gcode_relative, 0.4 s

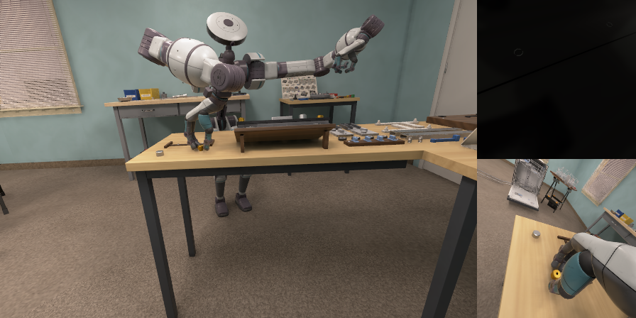R 814 -311 784, -3 -3 -100, -77 -63 4, 30, tips 21 33 153, 34 83 155, 10 83 154. L 521 570 1018, -1 0 -100, 33 94 0, 4, tips 25 -41 134, 26 -75 135, 9 -54 93. Base. Camera 1579 -406 969, -91 28 -31, 31 95 -5

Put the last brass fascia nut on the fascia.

T1 G91 G1 X0.0 Y0.0 Z0.0 A0.0 B0.0 C0.0 S15.1
T1 M100 (thumb) 0.1 5.8 0.0
T1 M100 (index) 0.0 -8.6 0.1
T1 M100 (middle) 0.0 -6.0 0.0
